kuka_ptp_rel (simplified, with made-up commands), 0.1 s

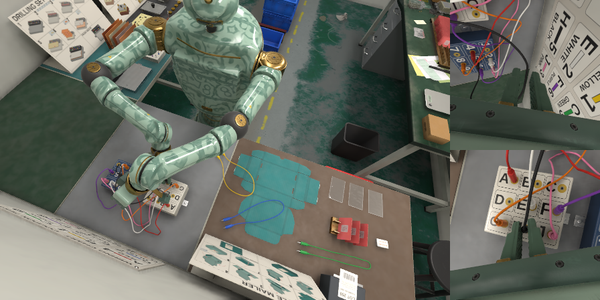R joints 105 16 -104 94 -135 71 -136, 584 12 89, 47 21 -86, 42 -91 1, 11. L joints 101 -2 -66 35 -121 84 88, 714 -38 219, 32 -48 -81, 90 -10 42, 16. Torso joints 258. Base. Camera 761 273 875, -44 -11 -89, -36 93 6

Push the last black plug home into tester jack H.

R: PTP_REL {A1 -0.23, A2 -0.05, A3 -0.10, A4 -0.13, A5 -0.16, A6 -0.18, A7 0.10}
R: GRIP(0.0)
L: PTP_REL {A1 0.02, A2 -0.07, A3 0.02, A4 -0.19, A5 0.03, A6 -0.01, A7 -0.11}
L: GRIP(30.7)
